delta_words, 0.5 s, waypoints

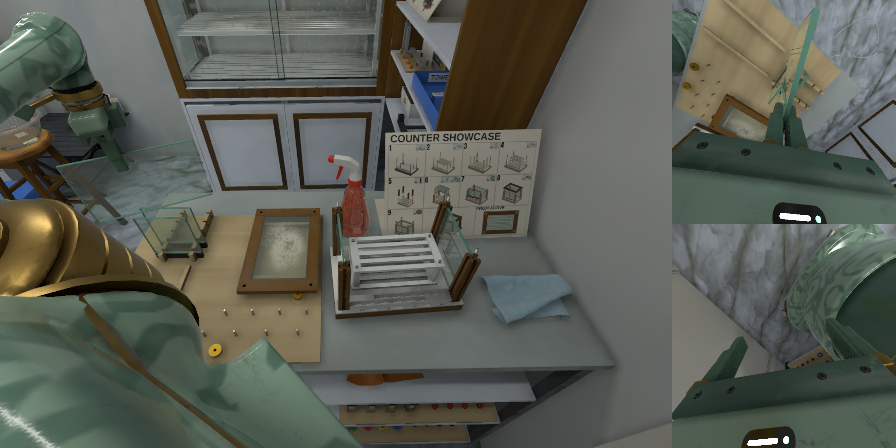R 158 876 -284, 1 100 1, -91 1 42, 110. L -435 346 521, 0 100 -1, -42 1 91, 5. Base. Camera 1517, 0 71 71, 100 0 0

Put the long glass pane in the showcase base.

R right 0 L right 193 up 16 away 21 cw 7 close 5 B500500500
